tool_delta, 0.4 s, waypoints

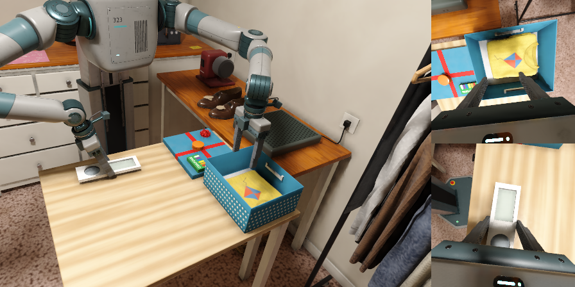R -320 737 870, 30 94 16, 48 0 -88, 74. L 172 596 824, 1 100 0, 53 0 -85, 90. Base. Camera 765, 7 56 83, 99 -12 0

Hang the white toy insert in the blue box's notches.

R524510466500500499490 L496443499500499500497 B500500500
